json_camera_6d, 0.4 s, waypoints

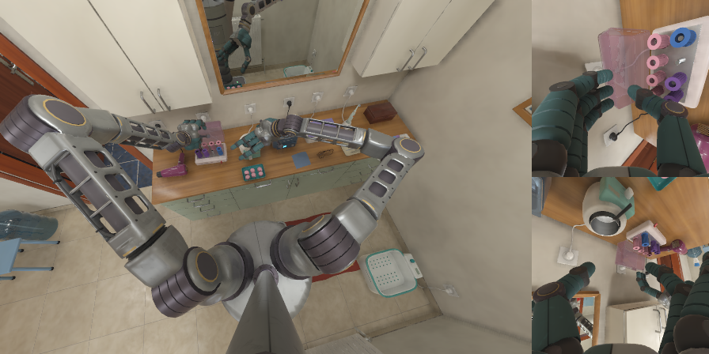R -81 -257 1075, -58 -7 81, -57 74 -34, 113, tips 0 -71 232, 37 164 207, 0 70 235, -37 155 214. L -439 -291 1164, -1 -36 93, 2 93 36, 30, tips 0 31 232, 37 -28 234, 0 -28 234, -37 -28 234. Camera 1163, 0 -42 -91
{"right": {"position": [-0.081, -0.257, 1.075], "rotation": [0.579, 0.663, 0.475, -0.573, 0.745, -0.341], "gripper": 0.113, "thumb": [0.000, -0.071, 0.232], "index": [0.037, 0.164, 0.207], "middle": [0.000, 0.070, 0.235], "ring": [-0.037, 0.155, 0.214]}, "left": {"position": [-0.439, -0.291, 1.164], "rotation": [1.000, -0.022, 0.000, 0.021, 0.931, 0.364], "gripper": 0.030, "thumb": [0.000, 0.031, 0.232], "index": [0.037, -0.028, 0.234], "middle": [0.000, -0.028, 0.234], "ring": [-0.037, -0.028, 0.234]}}

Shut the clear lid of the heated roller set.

{"right": {"position": [-0.080, -0.258, 1.076], "rotation": [0.581, 0.663, 0.473, -0.575, 0.745, -0.339], "gripper": 0.120, "thumb": [0.000, -0.076, 0.232], "index": [0.037, 0.163, 0.207], "middle": [0.000, 0.073, 0.234], "ring": [-0.037, 0.166, 0.204]}, "left": {"position": [-0.422, -0.337, 1.198], "rotation": [0.987, -0.145, 0.072, 0.110, 0.927, 0.359], "gripper": 0.030, "thumb": [0.000, 0.031, 0.232], "index": [0.037, -0.027, 0.235], "middle": [0.000, -0.027, 0.235], "ring": [-0.037, -0.027, 0.235]}}
